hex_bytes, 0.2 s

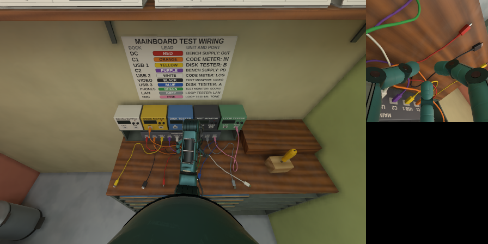R -7 705 365, -44 89 -9, -85 -45 -29, 25, tips 0 -21 152, 18 10 153, -18 11 153. Base. Head 0 50. Camera 822, 0 77 64, 100 0 0

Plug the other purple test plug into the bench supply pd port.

9576A589D850B2C803D40800800800800800800800800800800800800800800
